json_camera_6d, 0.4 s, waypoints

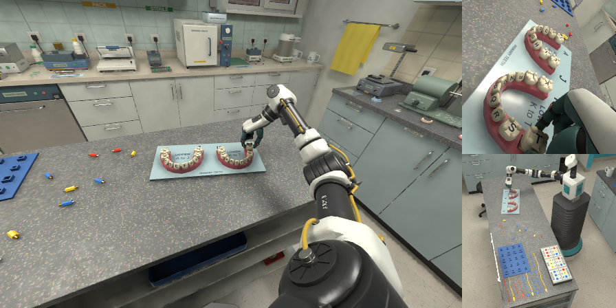R 79 -35 752, -6 77 63, -100 -1 -9, 13, tips 15 28 124, 16 67 125, 7 45 63, -10 42 56, -22 42 51. Base. Head -46 35. Camera 1385, 6 -77 -63
{"arm": {"position": [0.079, -0.035, 0.752], "rotation": [0.061, 0.634, -0.771, -0.996, -0.010, -0.087], "gripper": 0.013, "thumb": [0.015, 0.028, 0.124], "index": [0.016, 0.067, 0.125], "middle": [0.007, 0.045, 0.063], "ring": [-0.010, 0.042, 0.056], "little": [-0.022, 0.042, 0.051]}, "base": [0.000, 0.000, 0.000], "head": [-0.799, 0.618]}

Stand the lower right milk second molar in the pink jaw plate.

{"arm": {"position": [0.078, -0.027, 0.758], "rotation": [0.061, 0.635, -0.770, -0.996, -0.010, -0.088], "gripper": 0.000, "thumb": [0.016, 0.043, 0.120], "index": [0.018, 0.053, 0.121], "middle": [0.007, 0.045, 0.063], "ring": [-0.010, 0.042, 0.056], "little": [-0.021, 0.041, 0.051]}, "base": [0.000, 0.000, 0.000], "head": [-0.799, 0.618]}
